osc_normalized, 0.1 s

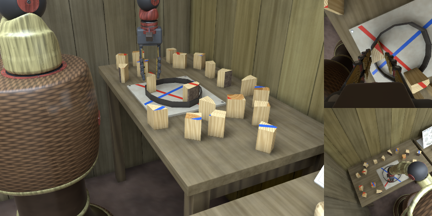R 406 218 88, 0 1 -100, 100 -10 0, 43. Base. Camera 258 -904 497, 15 88 -44, 98 -17 -1

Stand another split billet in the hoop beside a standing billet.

[0.002, 0.001, 0.061, 0.000, 0.000, 0.000, 0.20, 0.000, 0.000, 0.000]
